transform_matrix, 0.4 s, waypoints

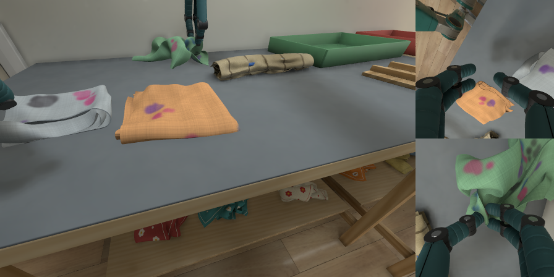R 674 -128 61, 11 1 -99, 99 7 11, 0, tips 0 -8 143, 12 9 145, -12 9 145. L 326 106 84, -9 -26 -96, 80 55 -23, 24, tips 0 21 146, 12 -20 147, -12 -20 146. Base. Head -15 38. Camera 178 -22 130, 76 -21 -62, -26 -97 0
right matrix: -0.072 0.992 0.108 0.674 0.997 0.071 0.012 -0.128 0.004 0.108 -0.994 0.061; gripper: 0.000; thumb: 0.000 -0.008 0.143; index: 0.012 0.009 0.145; middle: -0.012 0.009 0.145
left matrix: -0.590 0.802 -0.094 0.326 0.791 0.551 -0.265 0.106 -0.161 -0.230 -0.960 0.084; gripper: 0.024; thumb: 0.000 0.021 0.146; index: 0.012 -0.020 0.147; middle: -0.012 -0.020 0.146
base: 0.000 0.000 0.000
head: -0.264 0.663

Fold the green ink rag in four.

right matrix: -0.073 0.966 0.249 0.656 0.997 0.069 0.023 -0.115 0.005 0.250 -0.968 0.110; thumb: 0.000 0.008 0.135; index: 0.012 -0.005 0.139; middle: -0.012 -0.003 0.140
left matrix: -0.590 0.802 -0.093 0.326 0.791 0.551 -0.265 0.106 -0.161 -0.230 -0.960 0.084; index: 0.012 -0.021 0.147
